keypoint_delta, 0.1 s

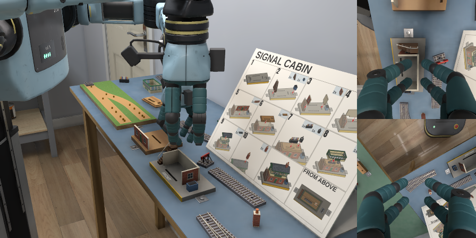R 10 218 493, 0 100 0, 5 0 100, 27, tips 19 -22 131, 19 22 131, -19 22 131, -19 -22 131. L 3 358 773, 1 100 -1, 89 0 45, 14, tips 19 15 131, 19 -15 131, -19 -15 131, -19 15 131. Base. Camera 1310, 0 38 93, 100 1 0

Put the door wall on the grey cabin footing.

R500500501500499504500500495t500500499i500500500m500500500r500500500 L460478549502501502494501498t500500500i500499500m500500500r500501500 B500500500
